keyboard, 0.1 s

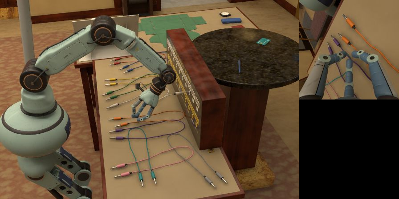R -104 1036 1310, -59 78 -21, 74 63 26, 16, tips 0 -16 147, 14 8 147, -13 8 147. Base. Camera 1085, -2 58 81, 100 4 0

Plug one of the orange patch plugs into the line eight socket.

> f1 x1
